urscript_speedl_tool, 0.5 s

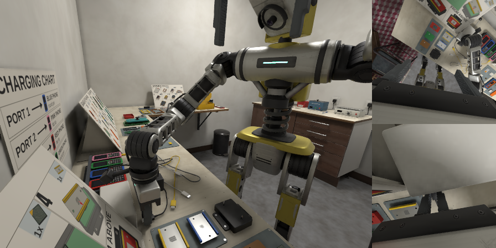R -97 364 358, 0 100 0, -44 0 90, 15. L 104 -67 294, 0 100 0, -73 0 68, 110. Base. Camera 380, 1 28 96, 100 -2 0

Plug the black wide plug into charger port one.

speedl(in_tool([-0.010, 0.000, 0.003, 0.00, 0.00, 0.00]), a=5) # right
rq_move(195) # right
speedl(in_tool([0.000, 0.000, 0.000, 0.00, 0.00, 0.00]), a=5) # left
rq_move(0) # left
set_base([0.000, 0.000, 0.000])
